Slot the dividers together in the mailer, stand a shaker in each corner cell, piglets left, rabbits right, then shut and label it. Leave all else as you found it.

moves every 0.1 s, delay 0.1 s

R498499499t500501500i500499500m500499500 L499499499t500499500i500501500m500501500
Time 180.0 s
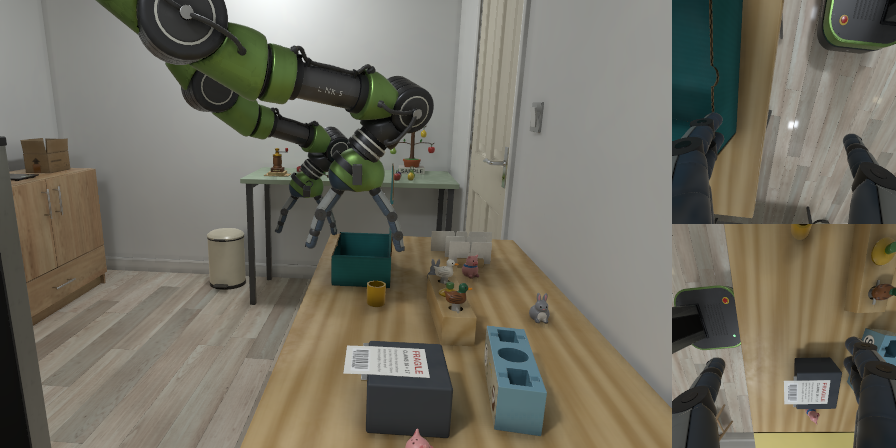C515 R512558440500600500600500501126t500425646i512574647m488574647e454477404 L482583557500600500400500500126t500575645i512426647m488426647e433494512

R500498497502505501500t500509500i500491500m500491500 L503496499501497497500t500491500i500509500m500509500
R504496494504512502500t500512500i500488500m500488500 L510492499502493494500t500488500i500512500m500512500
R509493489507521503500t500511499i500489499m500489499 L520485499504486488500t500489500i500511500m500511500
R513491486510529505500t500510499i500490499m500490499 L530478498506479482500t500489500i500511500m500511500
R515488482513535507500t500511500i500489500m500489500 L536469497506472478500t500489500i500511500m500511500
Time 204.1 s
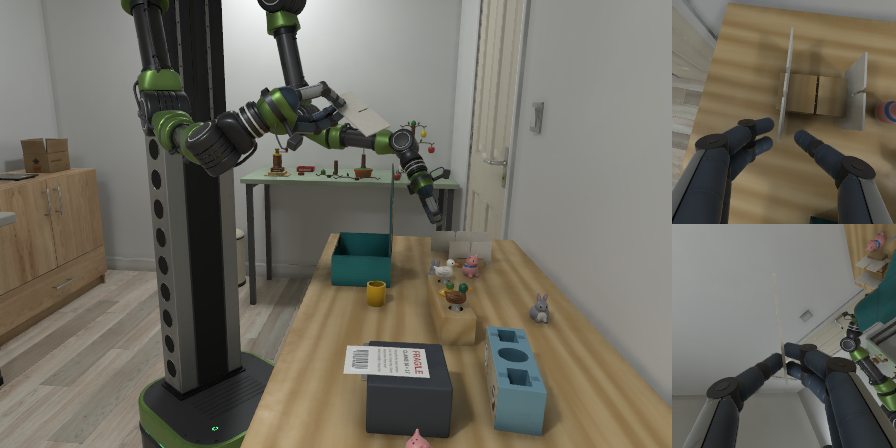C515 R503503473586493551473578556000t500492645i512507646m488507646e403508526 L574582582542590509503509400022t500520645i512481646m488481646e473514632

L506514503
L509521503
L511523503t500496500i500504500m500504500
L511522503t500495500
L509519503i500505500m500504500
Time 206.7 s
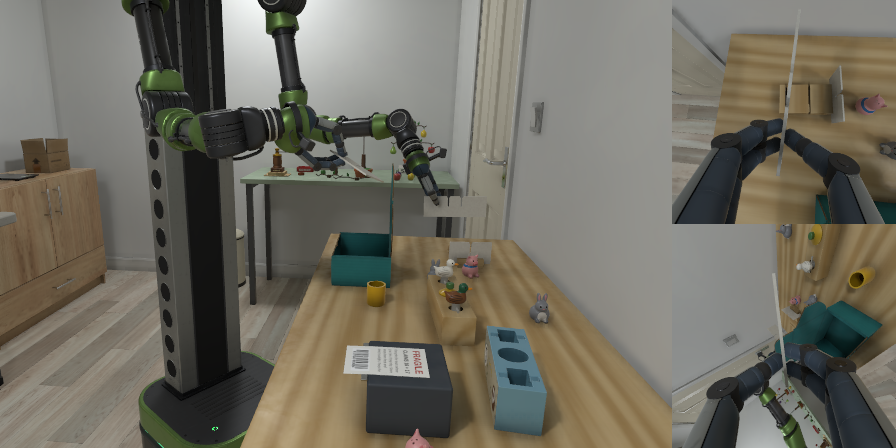C515 R504529486569552550444583491000t500492645i512507646m488507646e404509527 L570565584547588504489510401000t500507645i512493646m488492646e466516635

R500545525465482515500 L449441501503524489500
R500545525466481515500 L448443499503526488500
R500545525466480515500 L447444498502527487500
R499545525466480515500 L446446495502528486500
R498545526466479515500 L443449492501529486500
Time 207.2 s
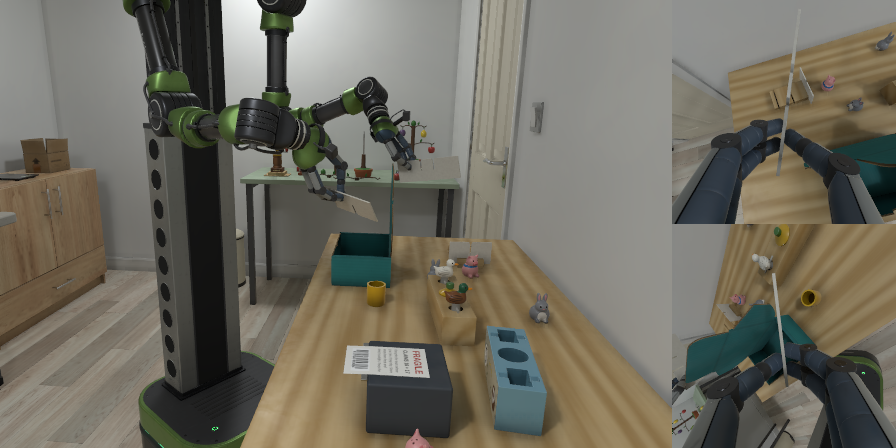C515 R503549497543585529439551440000t500492645i512507646m488507646e408509531 L549540583560579488458519411000t500507645i512493646m488492646e449516643

R497543525468479514500 L440458487501532488500
R497541524469479513500 L437471482501535491500
R497535521473481511500 L440493476504538495500
R497528517479484508500 L448517471507539499500
R498518511486489505500 L463540469509537504500
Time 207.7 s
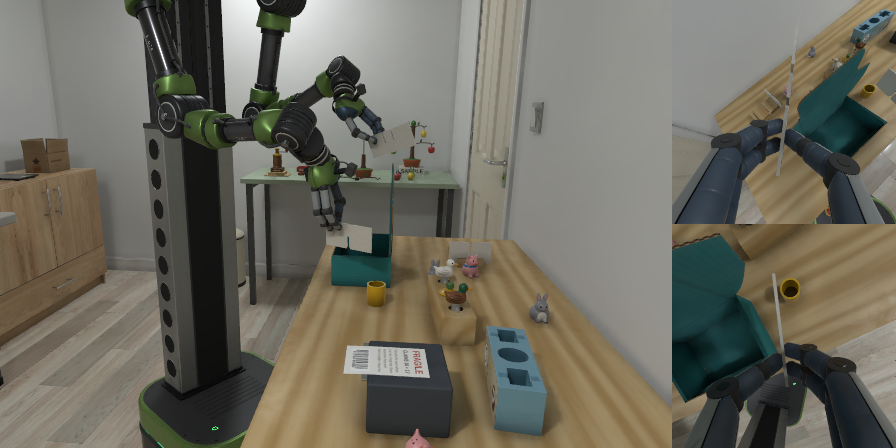C515 R502568506521598495457505410000t500492645i512507646m488507646e410510540 L525525577560570462426530439000t500507645i512493646m488492646e437513652

R499509506493494503500 L480557469510532509500
R499503502 L496566472511526512500
L507569474511521513500
L512568475509518513500
L514564477508515512500
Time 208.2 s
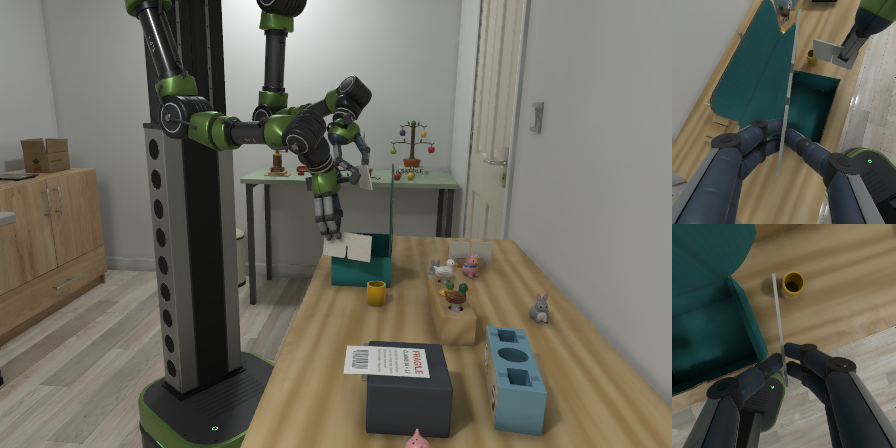C515 R501573508517597485466491406000t500492645i512507646m488507646e410511542 L516547564531582452405526482000t500507645i512493646m488492646e448516645

L513554481506512510500
L510541486504508508500
L506526491503505505500
L502514495502503503500
hold
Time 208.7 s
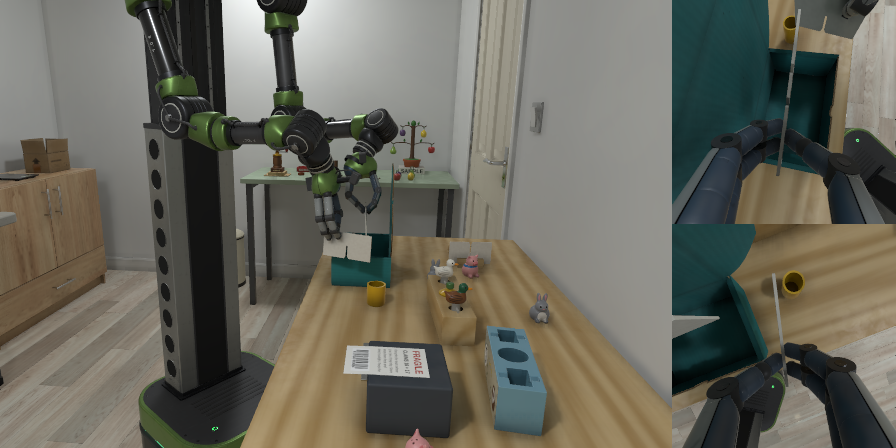C515 R501573508517597485466491406000t500492645i512507646m488507646e410511542 L521569556511589455401512500000t500507645i512493646m488492646e463516634

L499502500
hold
hold
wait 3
R499500499
hold
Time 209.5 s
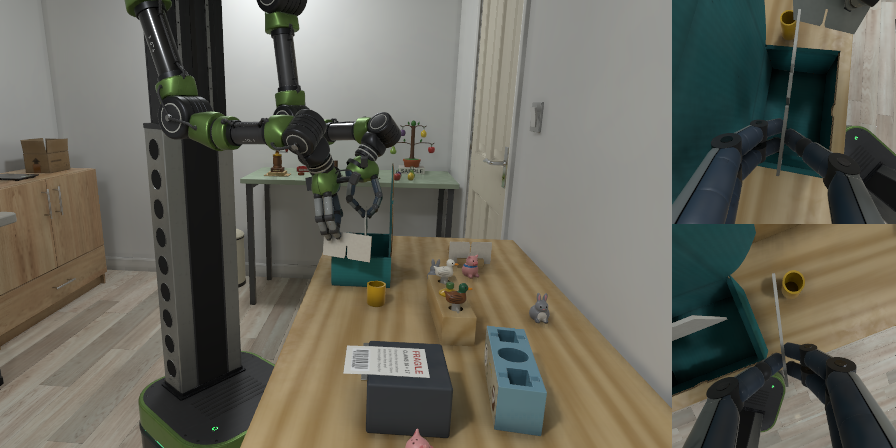C515 R501573508517597485466491406000t500492645i512507646m488507646e410511542 L521571555510589456401511501000t500507645i512493646m488492646e465516633

hold
hold
hold
R495494507498500497500 L499507501501501502500
R489488515495499494500 L499515501502502503500
R482479526492497490500 L499523501
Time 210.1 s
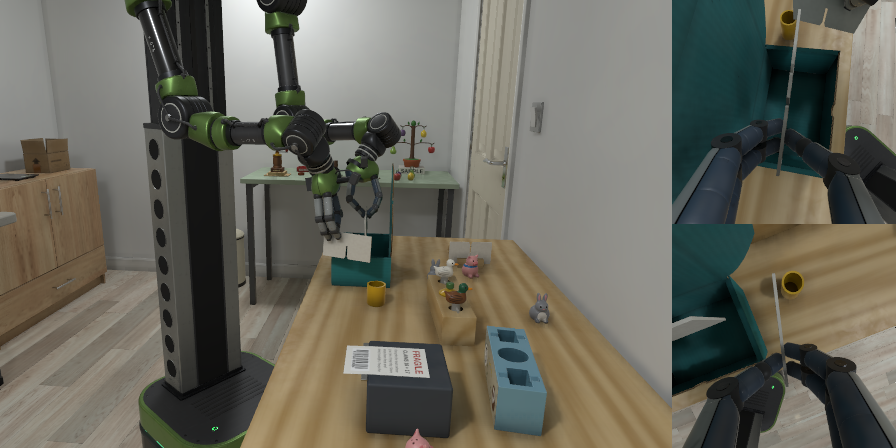C515 R501573508518597484466491406000t500492645i512507646m488507646e409511542 L521571555509589456401511502000t500507645i512493646m488492646e465516633

R479472536490495487500 L499526501501501502500
R483470547490492486500 L498529501
R493475553492490488500 L499529501
R514494549496488494500 L499530501t500484492m500515493
R533513541502488501500 L500529500
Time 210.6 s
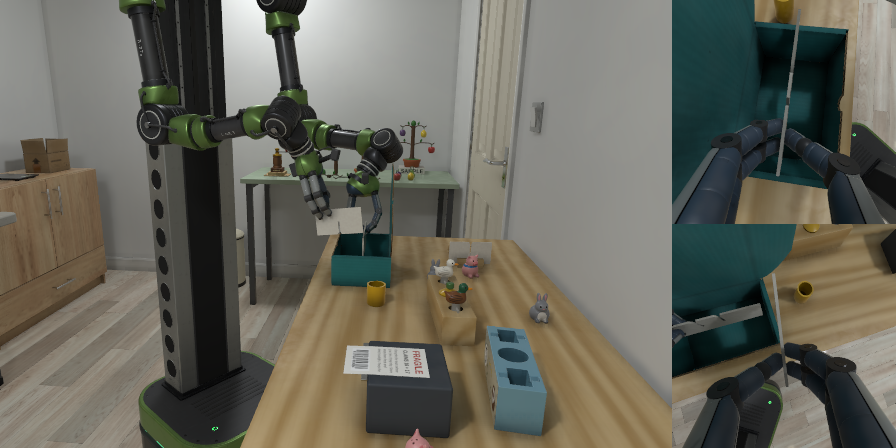C515 R495562523536590475472485405000t500492645i512507646m488507646e391516554 L521583556505590457400508503000t500507645i512493646m488492646e468515630

R543528529506489508500 L500527500
R542533522508491512500 L500524500
R530529515507494512500 L500515500
R518522510505496510500
R507513506503498506500 L498501501
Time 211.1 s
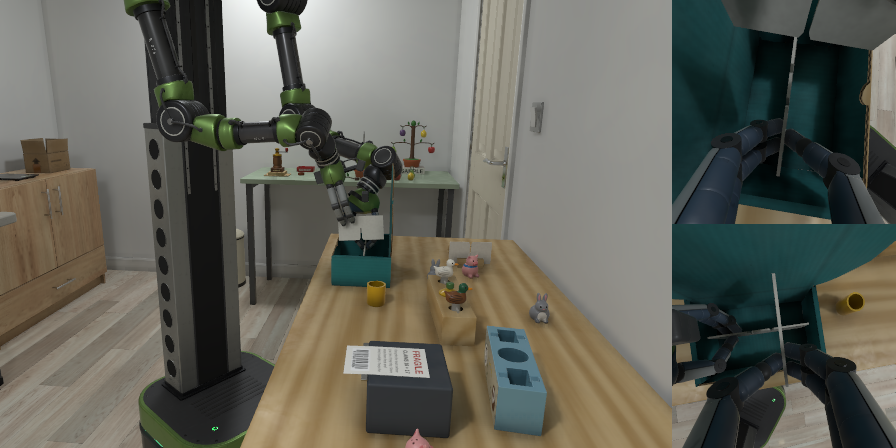C515 R510572536530594485487489402000t500492645i512507646m488507646e407513550 L521594555505590457400507503000t500507645i512493646m488492646e470515629

hold
R499502501
L499499500
hold
hold
